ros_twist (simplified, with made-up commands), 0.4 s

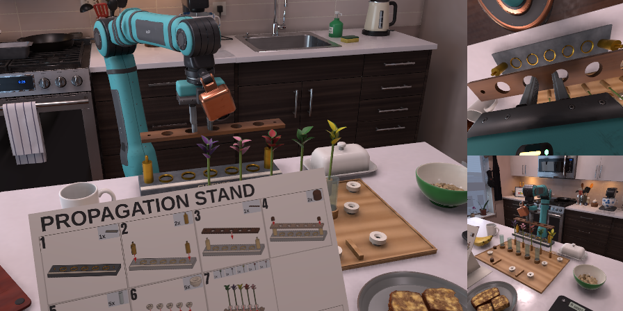R 409 163 157, 0 0 -100, -10 99 0, 27. Camera 1488 79 582, -90 14 -42, 15 99 -1

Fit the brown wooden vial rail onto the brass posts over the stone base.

twist: {linear: {x: -0.005, y: -0.006, z: -0.037}, angular: {x: 0.00, y: 0.00, z: 0.00}}
gripper: {position: 0.000}
